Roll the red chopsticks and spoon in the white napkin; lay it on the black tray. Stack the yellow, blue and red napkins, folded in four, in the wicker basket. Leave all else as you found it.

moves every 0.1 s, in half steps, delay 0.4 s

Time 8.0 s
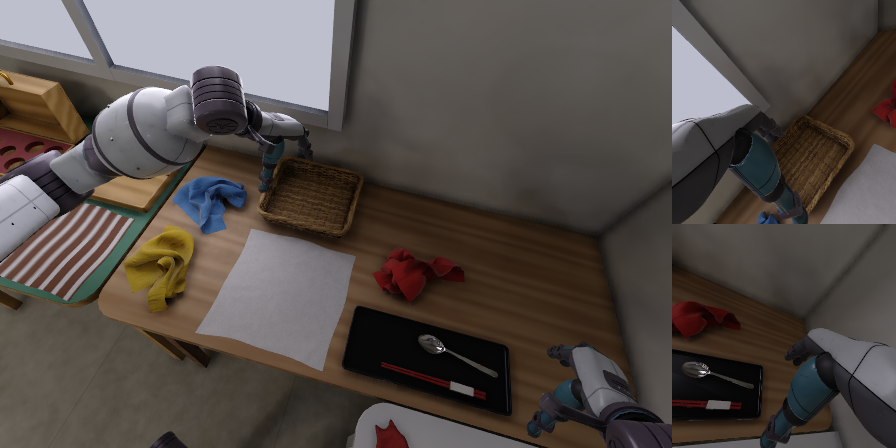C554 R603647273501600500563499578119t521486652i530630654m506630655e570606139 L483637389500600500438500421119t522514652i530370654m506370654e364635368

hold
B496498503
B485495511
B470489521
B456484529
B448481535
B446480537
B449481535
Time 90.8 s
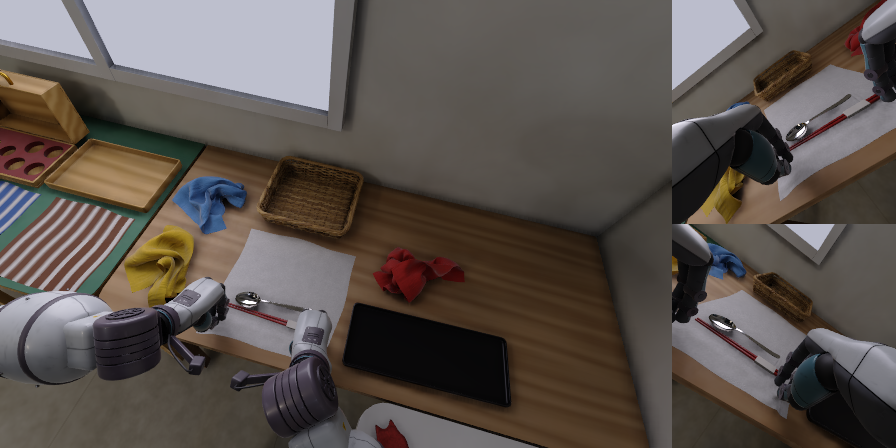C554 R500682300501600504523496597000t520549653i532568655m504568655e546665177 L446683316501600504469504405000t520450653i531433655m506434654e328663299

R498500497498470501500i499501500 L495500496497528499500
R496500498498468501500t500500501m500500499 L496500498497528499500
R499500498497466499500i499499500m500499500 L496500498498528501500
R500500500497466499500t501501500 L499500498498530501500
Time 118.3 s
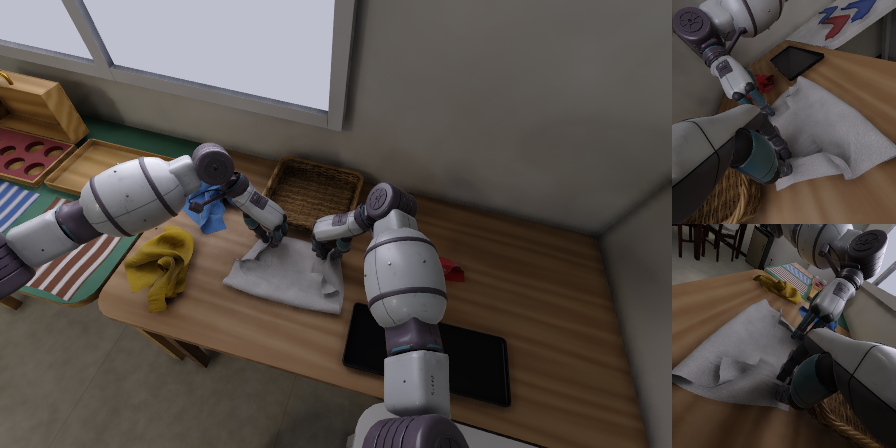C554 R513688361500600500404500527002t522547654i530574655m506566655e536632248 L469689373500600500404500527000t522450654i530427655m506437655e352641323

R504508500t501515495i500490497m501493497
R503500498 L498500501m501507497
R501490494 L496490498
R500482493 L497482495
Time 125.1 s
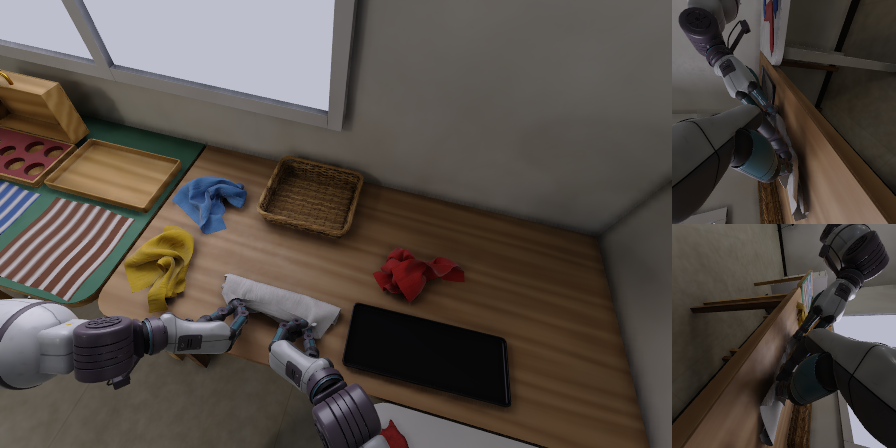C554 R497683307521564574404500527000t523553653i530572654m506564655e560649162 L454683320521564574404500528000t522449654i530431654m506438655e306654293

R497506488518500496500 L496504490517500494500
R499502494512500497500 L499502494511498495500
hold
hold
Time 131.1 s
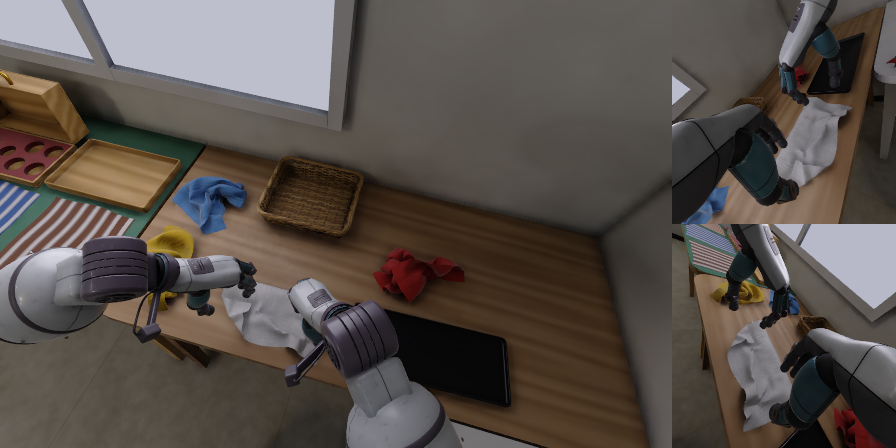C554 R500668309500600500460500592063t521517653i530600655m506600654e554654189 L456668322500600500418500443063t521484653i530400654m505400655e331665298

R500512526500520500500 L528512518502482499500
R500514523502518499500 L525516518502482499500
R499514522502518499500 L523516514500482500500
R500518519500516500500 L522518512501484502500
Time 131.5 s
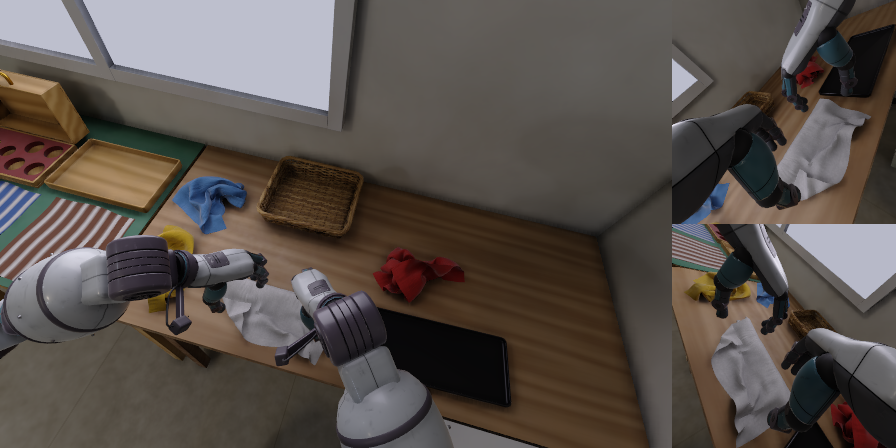C554 R500669315500600500471501596074t521511653i530605655m506606654e551656194 L461669326500600499426499433074t521489653i530395654m505394655e340667299

R499524517500512500500 L522522510501488502500
R498532515 L521530508
R497540511 L519538507502498499500
R500540507 L510540505e494508490
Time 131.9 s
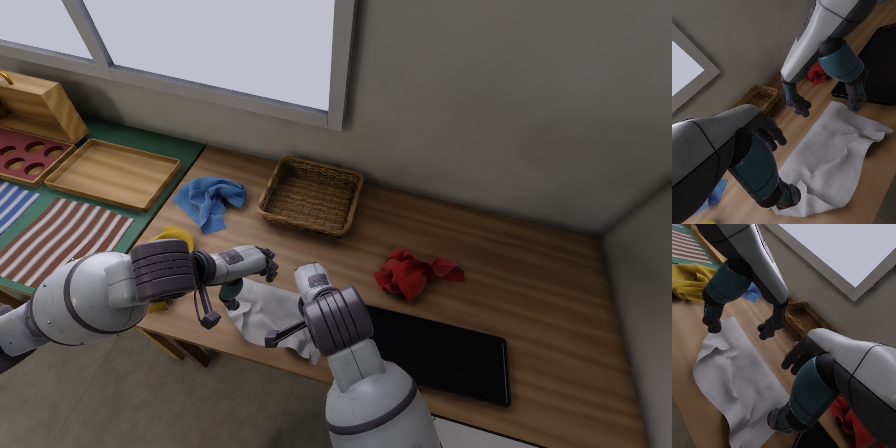C554 R500673320500600499485501599074t521511653i530605655m506606654e547659197 L466673329500600499435499424074t521489653i530395654m505394655e347670298

R499536503 L504538502e489506490
R500532500 L500536500e488508488
R500530500 L500534500e490508487
R500518500 L500522500
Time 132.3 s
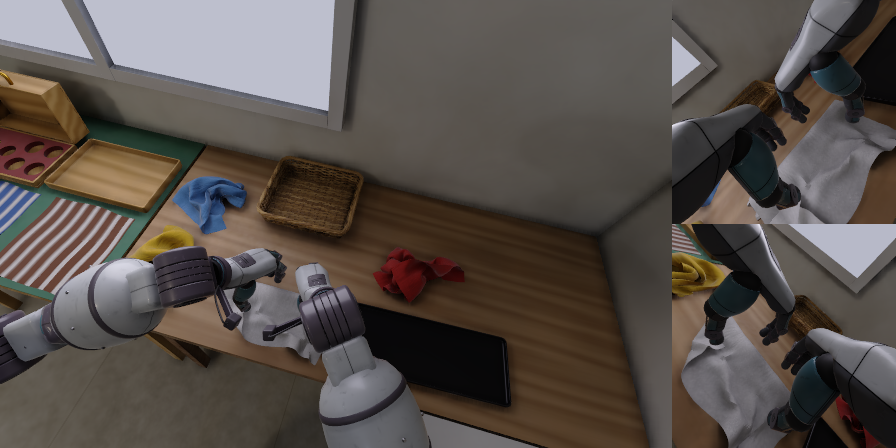C554 R500680323500600499489501599074t521511653i530605655m506606654e545662198 L471680331499600500439499421074t521489653i530395654m505394655e351672296

hold
R500500500
hold
hold
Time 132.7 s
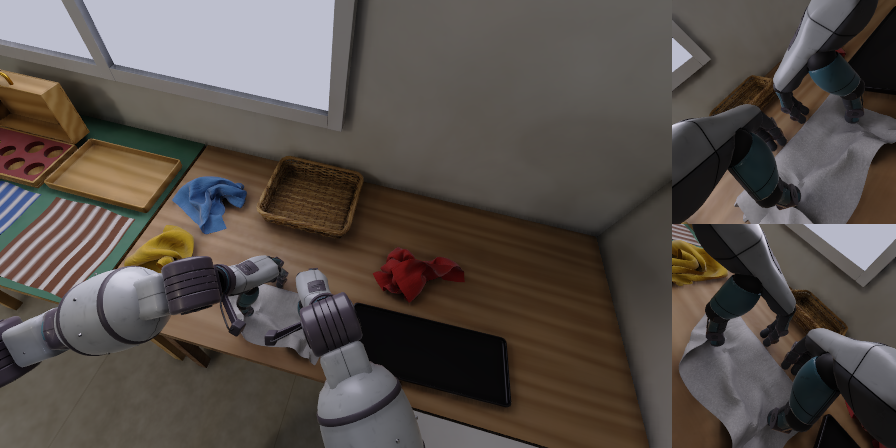C554 R500686323500600499488501599074t521511653i530605655m506606654e543664196 L471687331499600500439499421074t521489653i530395654m505394655e349674294

L500502500
R500502500
R500504500 L500504500
R500504500 L500504500
R500504500 L500504500
R500504500 L500504500
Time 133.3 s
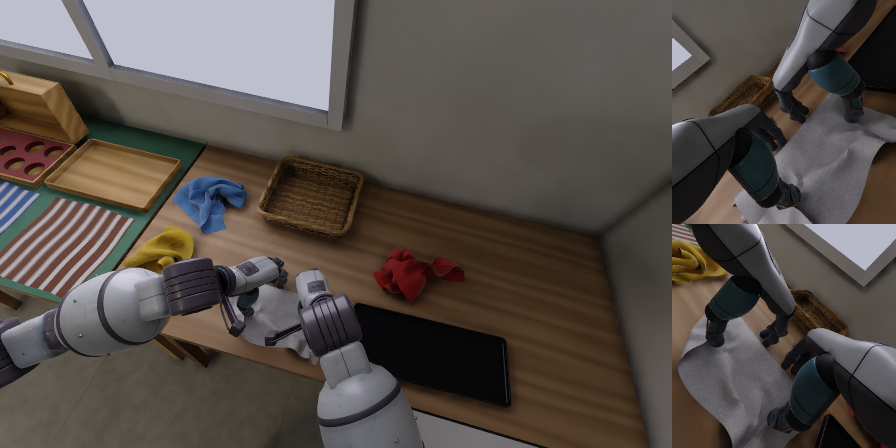C554 R500687323500600500488500599074t521511653i530605655m506606654e543665196 L471688331500600500439500421074t521489653i530395654m505394655e349674294

R500504500 L500504500
R500504500 L500504500
R500504500 L500504500
L500504500
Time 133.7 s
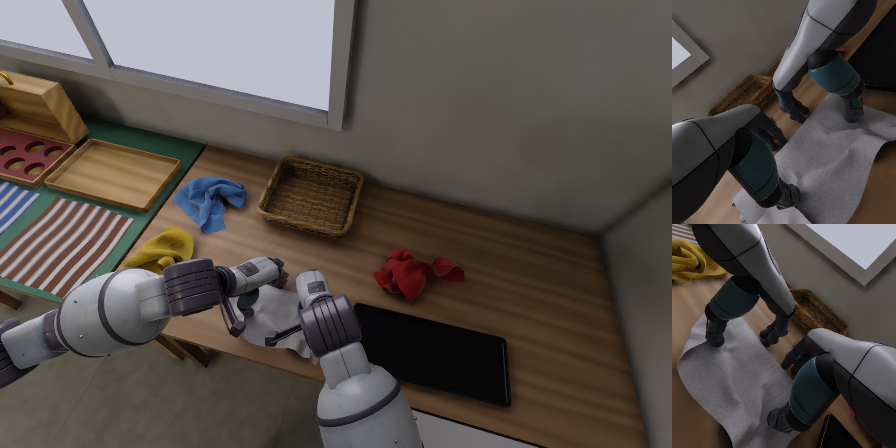C554 R500687323500600500488500599074t521511653i530605655m506606654e543665196 L471688331500600500439500421074t521489653i530395654m505394655e348674293

hold
hold
R500502500
L500504500
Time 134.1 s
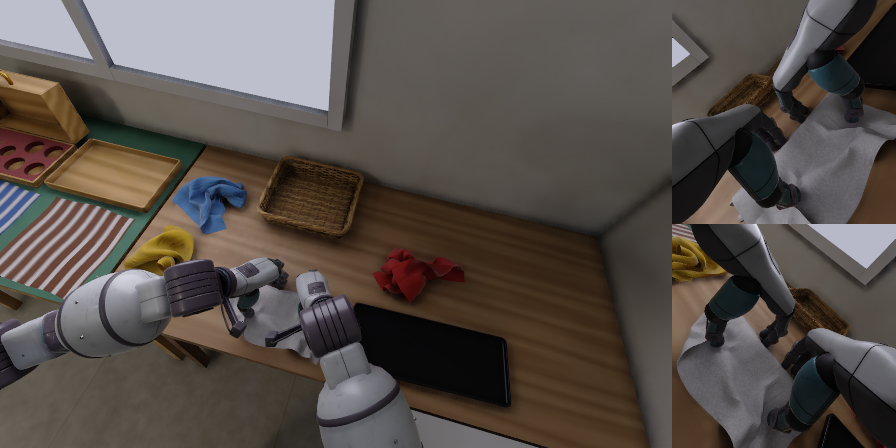C554 R500688323500600500488500599074t521511653i530605655m506606654e543665195 L471689331500600500439500421074t521489653i530395654m505394654e348675293

R500504500
Lm501500500
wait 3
Rt500504500i500498500m500498500 Lt500497500i500502500m500502500
Rt500508500i500495500m500495500 Lt500494500i500506500m500505500
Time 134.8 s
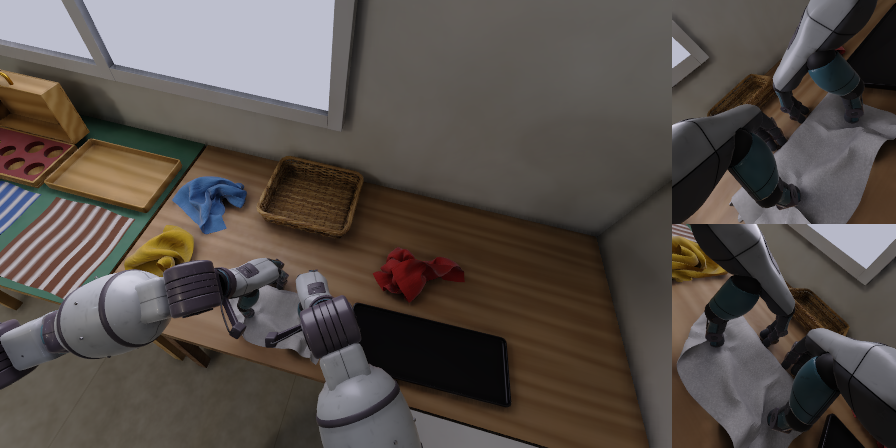C554 R500688323500600500488500599074t521511653i530605655m506606654e542665195 L471689331500600500439500421075t521490653i530395654m506394654e348675293

Rt500511500i500491500m500491500 Lt500490500i500509500m500509500
Rt500512500i500489500m500489500 Lt500488500i500511500m500511500
Rt500510500i500488500m500489500 L500504500t500489500i500512500m500511500
Rt500509500i500488500m500489500 Lt500490500i500512500m500511500
Rt500508500i500488500m500489500 Lt500491500i500512500m500511500
Rt500508500i500488500m500490500 Lt500491500i500511500m500510500
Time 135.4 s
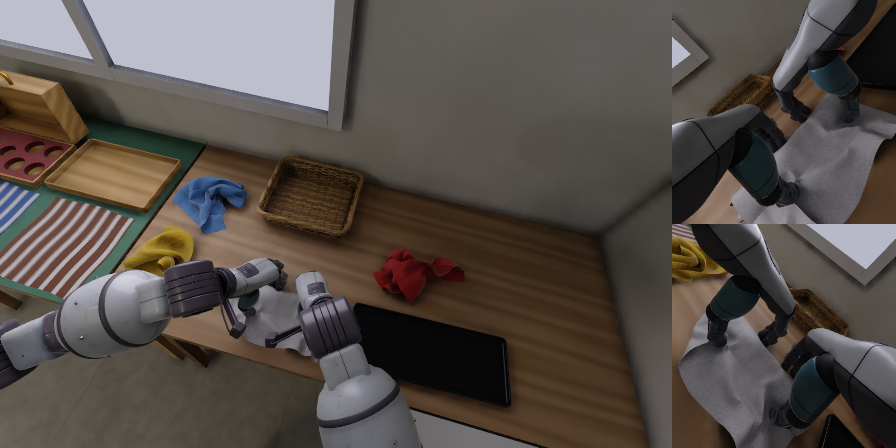C554 R500688323500600500488500599060t521519653i530601655m506599654e542665195 L471689331500600500439500421063t521484653i530401654m506401654e348675293

Rt500502500i500494500m500495500 L500504500t500490500i500505500m500505500
Rt500502500i500494499m500497500 Lt500497500i500505500m500503500
Rt500499500i500497499m501500500 L500504500498500501500t500496500
Rt500504499i500495499m500499500 Lt500498499i500504499
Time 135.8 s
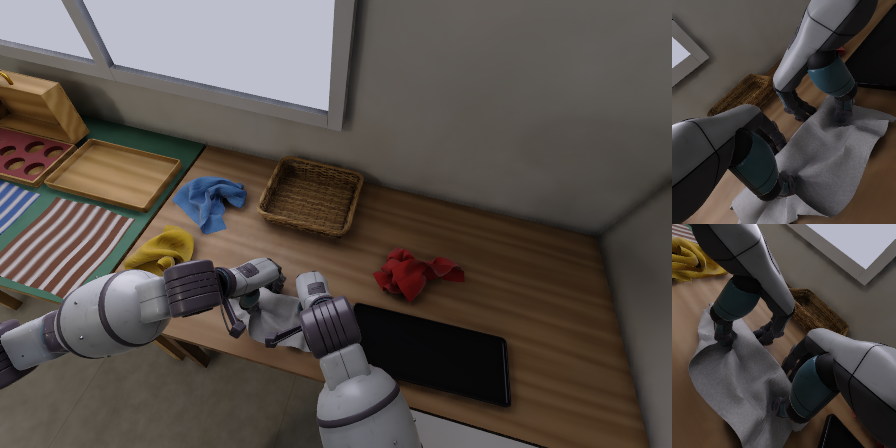C554 R500688323500600500488500599036t521530653i530588655m506585654e542665195 L471689331500600500439500421039t521473653i530413655m506415654e348675293

Rt501508498i500494499m500497499 Lt501493498i500506498m500502499
Rt501510498i500493499 Lt501490498i500509498m500504499
Rm500497499 Lt501490498
Ri500493499m500498500
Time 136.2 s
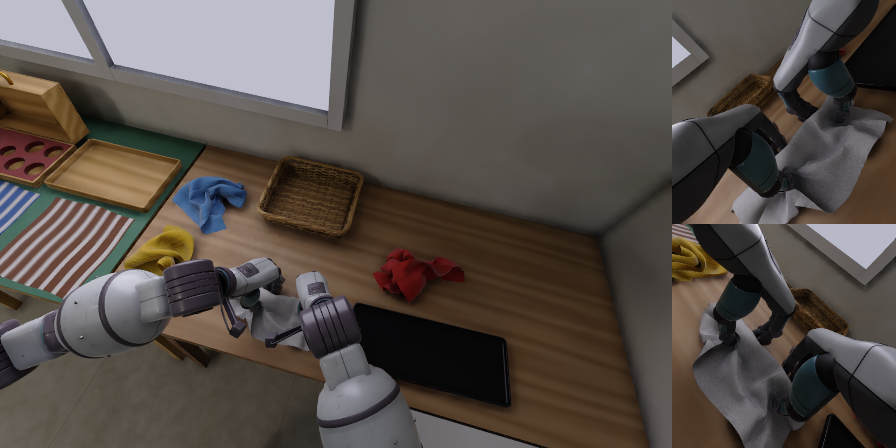C554 R500688323500600500488500599029t521532653i530582654m506581654e542665195 L471689331500600500439500421030t521468654i530416655m506419654e348675293

Rt500506499i500493498m500498500 L500502500i500503499m500502500
Rt500505499m500498500 L500504500t499500500i500502500
Rt500504500i500494499 Lt499502500i500501500
Rt499502500i500495499 Lt499502501i500500501m500500501
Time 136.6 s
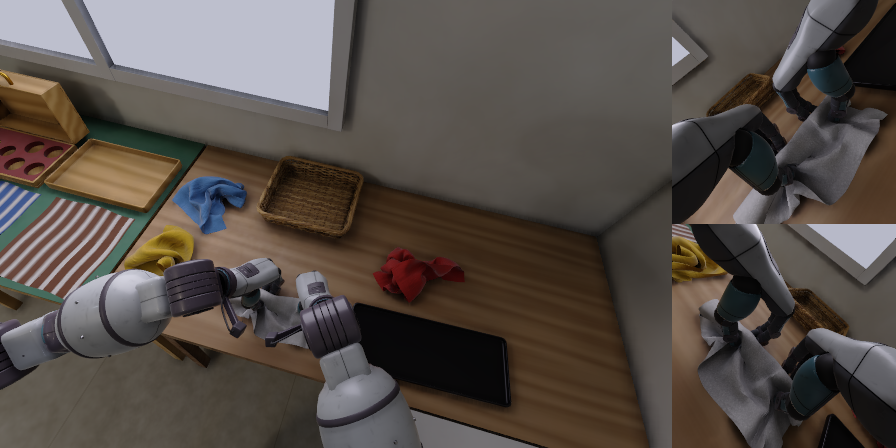C554 R500688323500600500489500599020t522538652i530580654m506578653e542665195 L471689331500600499439499421015t523459651i530424653m506422653e348675293

Rt499501500i500496499m500501500 Lt499502501
Rt499501500m500500501 Lt499502501i500499500
Rt499500500i500497500 Li500499500
Rt499500500m500500501
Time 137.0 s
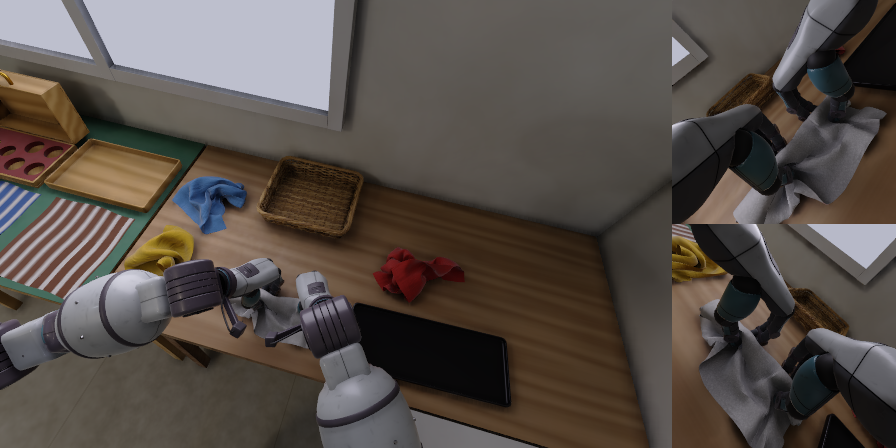C554 R500688323500600500489500599019t522538653i530580655m506576653e542665195 L471689331500600500439500421015t522459651i530424654m506424653e348675293

hold
hold
Lt499502501i500499501
hold
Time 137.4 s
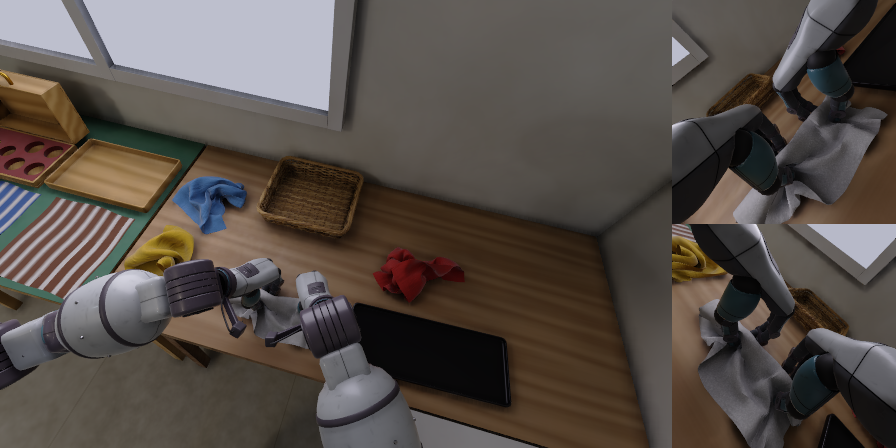C554 R500688323500600500489500599020t522537653i530579655m506576654e542665195 L471689331500600499439499421017t522461652i530424654m506424654e348675293

L500502500
L500504500i500499500
Lt500501500
Lm500501500
hold
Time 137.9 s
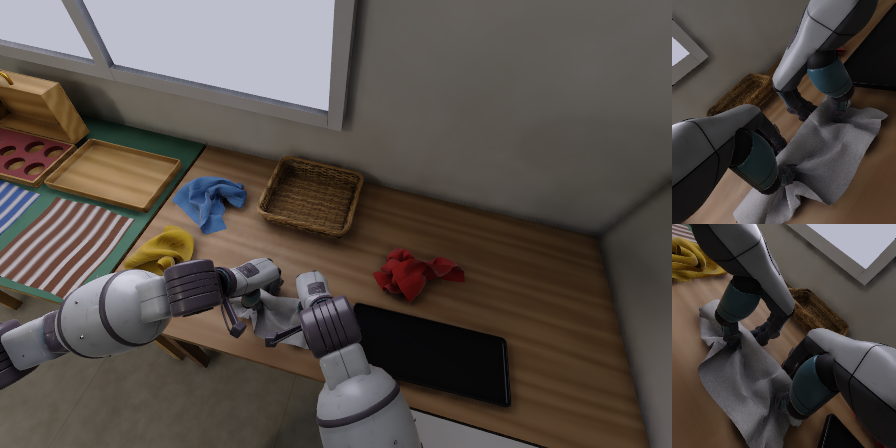C554 R500688323500600500489500599021t522536653i530579655m506577655e542665195 L471689331500600499439499421017t522461653i530424654m506424654e348675293

hold
hold
hold
Rt500504499i500495498m500499499 Lt500496500i500503500m500501500
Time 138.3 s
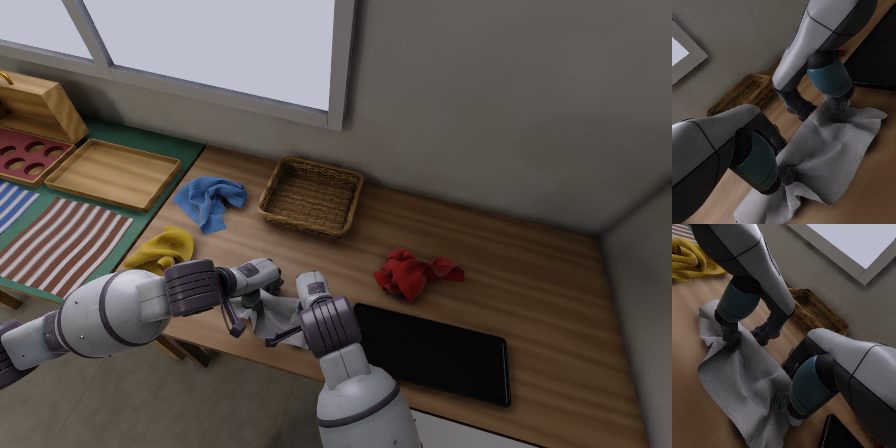C554 R500688323500600500489500599021t522537653i530579655m506577655e542665195 L471689331500600499439499421017t522462653i530424654m506424654e348675293

Rt500508498i500493498m500497499 Lt500493498i500505499m500502499
Rt501510498i500492498 Lt501490498i500506499m500503499
Li500506499m500503499
hold
Rt500508498i499491498m500499500 Lt499499500i500503499
Rt500508498i499490498 Lt499499500i500504499
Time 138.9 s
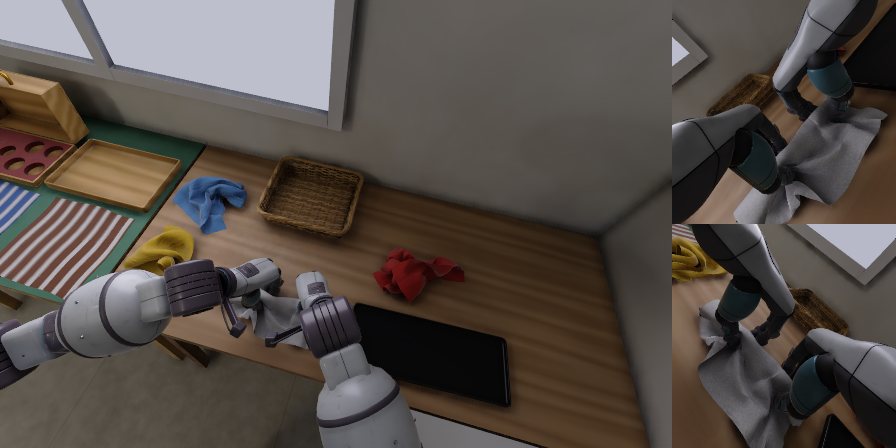C554 R500688323500600500489500599019t522537653i530578654m506576654e542665195 L471689331500600499439499421014t522460653i530425654m506425654e348675293

R500504500m500499500 L500504500
Rt500508498i500490497
Rt500509498i500490497m500499500 Lt499498500
hold
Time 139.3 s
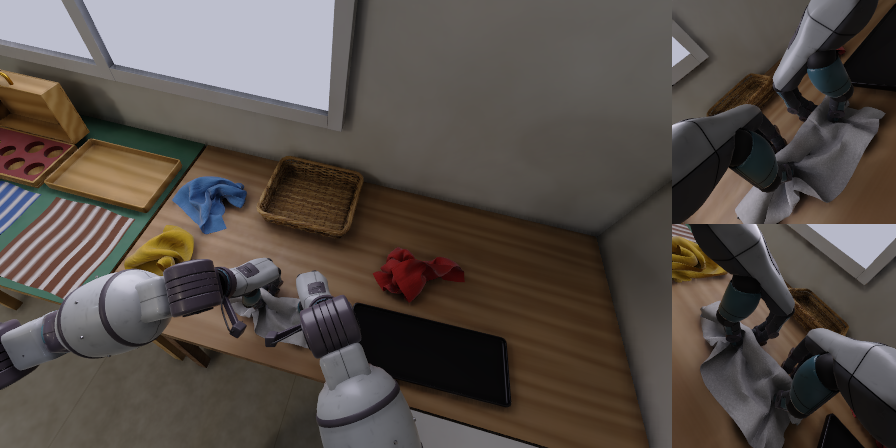C554 R500688323500600500489500599016t522540653i530579655m506574654e542665195 L471689331500600499439499421009t523456652i530426655m506428653e348675293

R501504497
Rt500507498 Lt500497499i500504499m500501500
Rt500503499i500493498
hold
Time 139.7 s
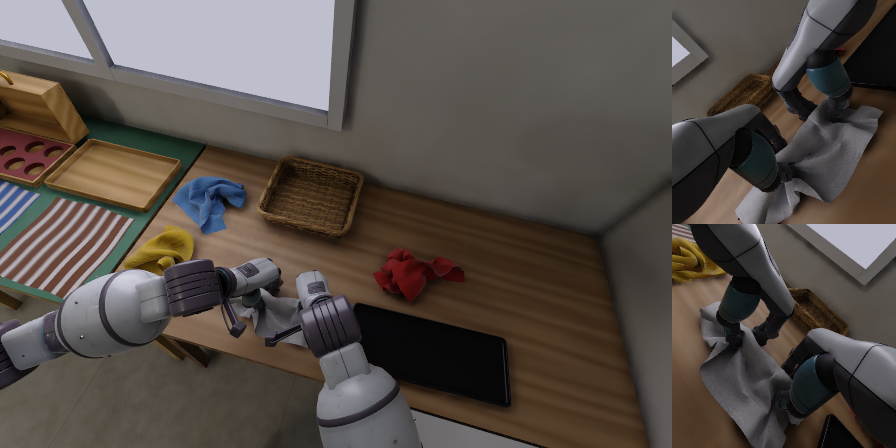C554 R500688323500600500489500599014t522541652i530578655m506573654e542665195 L471689331500600499439499421009t522457652i530426655m506428653e348675293

hold
R500498500 L500498500
R500492500 L500490500
R501488502 L501486502i500504499
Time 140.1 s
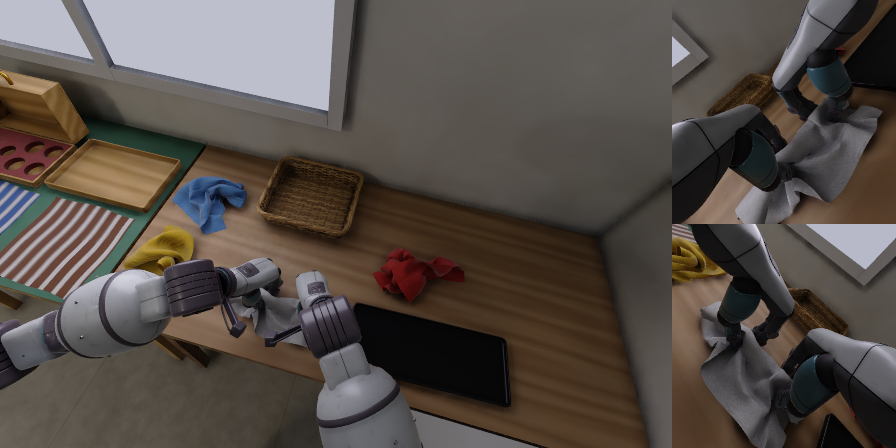C554 R500688323500600500489500599013t522541652i530578655m506572654e543665195 L471689331500600499439499421009t522456652i530426655m506429653e348675293

R501486502 L501482502502500499500t500497499i500504499
R500484500t500502500i500498500 L500482500t500496499m500501500
R500482500t500502500 L499482498t500495499i500504499
R500484500500502500500t500503500i500498500 L500482500t500494499m500502500
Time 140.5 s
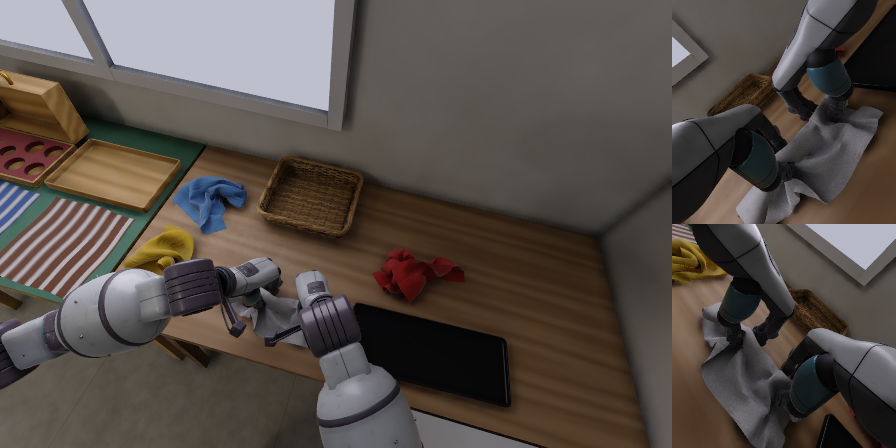C554 R500687323500600500489500599010t522542652i530574654m506572654e543665196 L471688331500600499439499421007t522456652i530428654m506429653e349674293

R500486500i500497499m500499500 L500484500i500504499
R499492498t500503499m500498500 L500490500t500495499i500505499m500502500
Rt500503499i500497499 Lt500495498m500502499
R500500500t500503499m500498500 Li499506498m500503499
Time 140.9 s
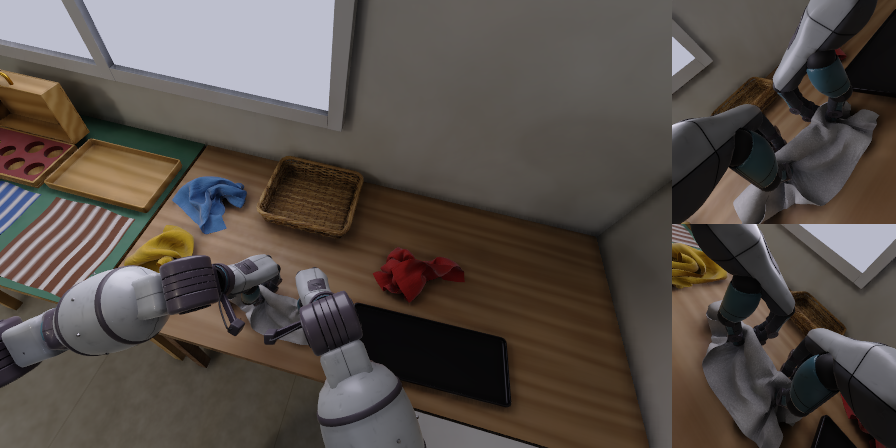C554 R500684323500600500488500599007t522544652i530571654m506572654e543664197 L471685331500600500439500421004t523454652i530430654m506429653e349674294

Ri500498500 Lt500495498
Rt500503500
hold
Ri500497499m500499499
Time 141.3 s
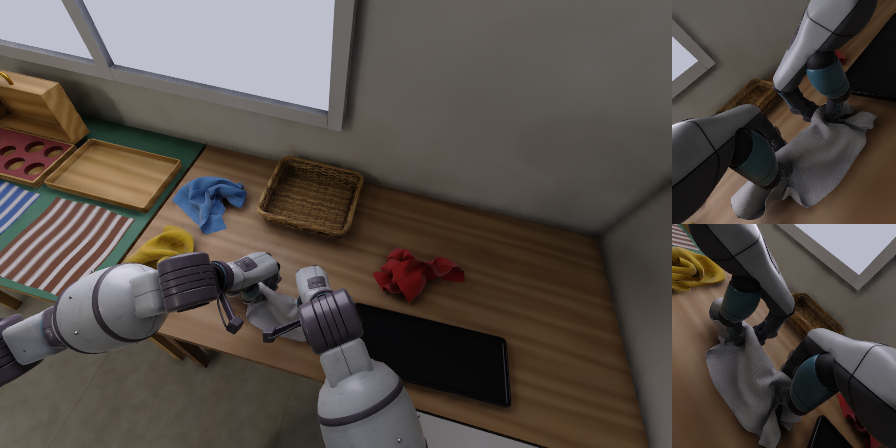C554 R500682323500600500489500599002t523547651i530569653m506571654e544663197 L471682331500600500439500421001t522452652i530431654m506431653e350673295

Rt500504499i500496499m500498500
hold
hold
Rt500505499i500495499m500498500
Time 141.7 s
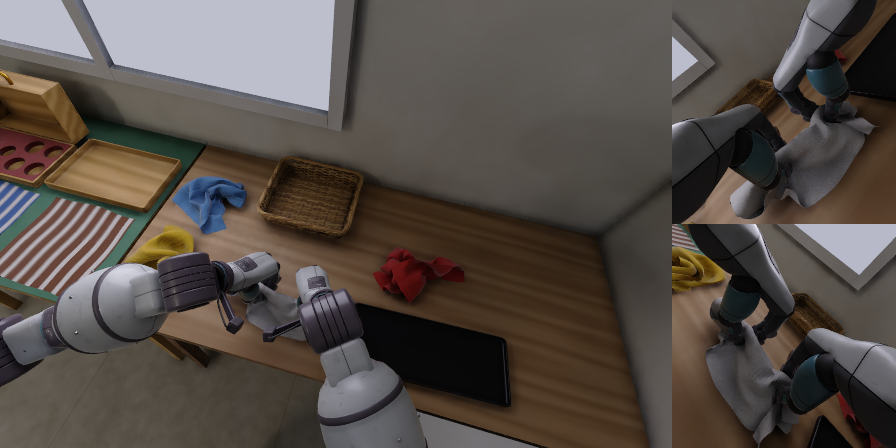C554 R500682323500600500489500599001t522548652i530569654m506570654e544663197 L471682331500600500439500421000t522452651i529431654m506433653e350673295

hold
Rm500498499
Rt500507498i499494498m500498499
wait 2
Rt501507498
Ri500493498
hold
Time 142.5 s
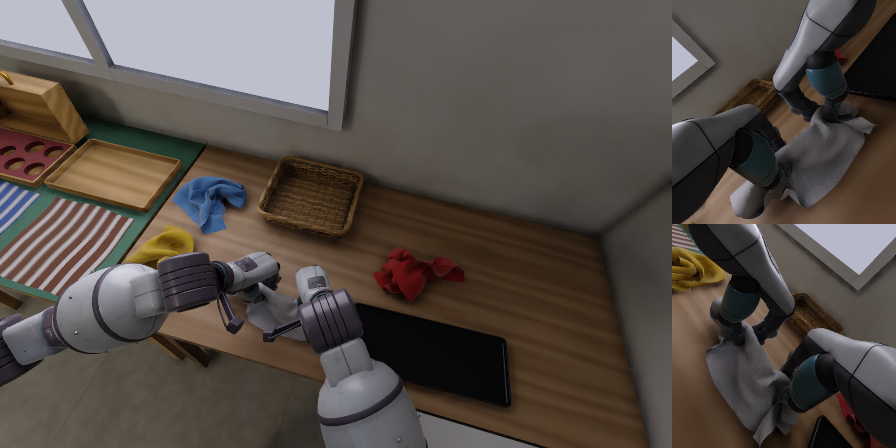C554 R500682323500600500489500599000t522548652i530568654m506566653e544663197 L471682331500600500439500421000t522452651i529431654m506433653e350673295

hold
Rm500498500
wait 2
Rt501508498
hold
Ri500493498
Rm500498499
Rt501508497i500492497
hold
Rt501509497
hold
R500498500 L500496500
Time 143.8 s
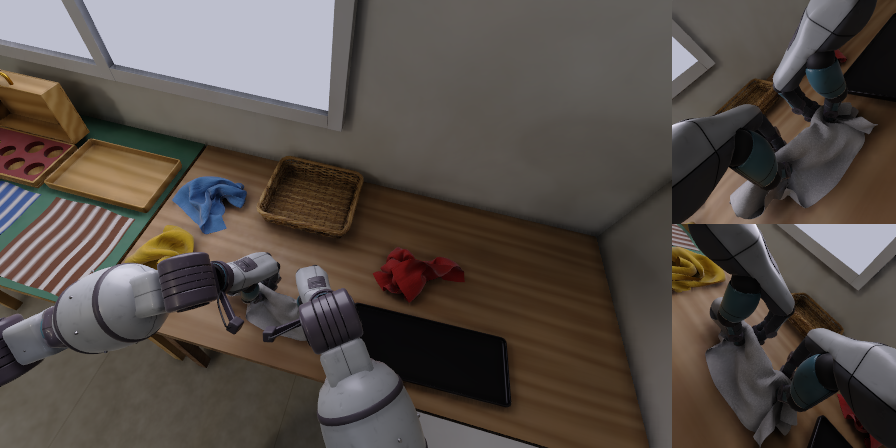C554 R500682323500600500489500599000t522548652i530567655m506565653e544663197 L471682331500600500439500421000t522452651i529431654m506433653e350673295

R500488500 L500488500
R500480500 L500480500
R500474500 L498474501
R500472500 L500472500
R502468499 L500468500
R502468499 L500468500
R500470500 L500468500
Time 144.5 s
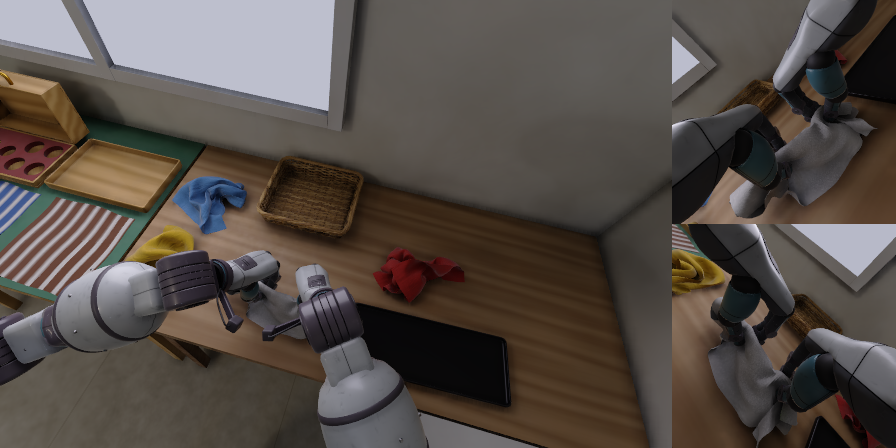C554 R500680323500600500489500599000t522548652i530567655m506565653e544663198 L471680331500600500439500421000t522452651i529431654m506433653e351673296

R500472500500498500500 L500472500
R501474502 L500474500
R501478502 L500478500
R500488500
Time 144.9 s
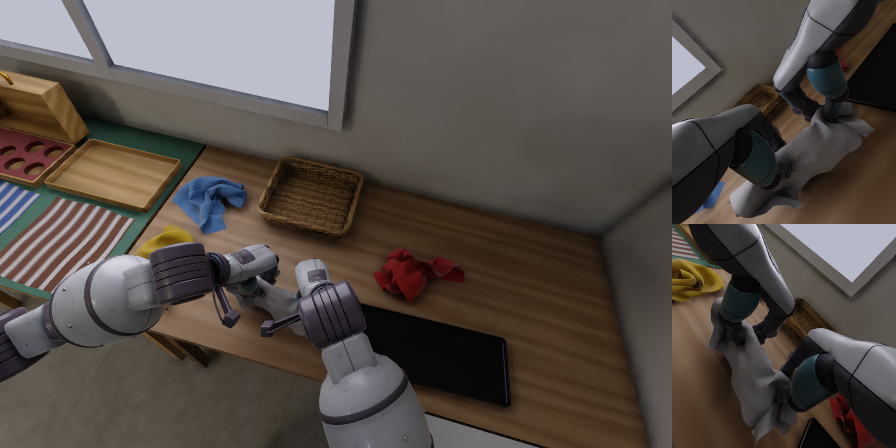C554 R500673323500600500489500599000t522548652i530568655m506565653e545661200 L471674331500600500439500421000t522452651i529431654m506433653e353671298

L500496500
hold
hold
hold
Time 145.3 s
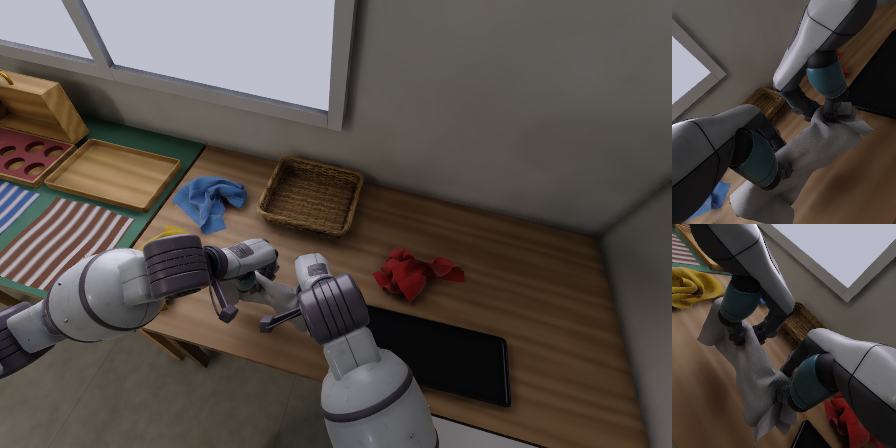C554 R500668323500600500488500599000t522548652i530568655m506565653e546659202 L471669331500600500439500421000t522452651i529431654m506433653e355670300

hold
hold
hold
hold
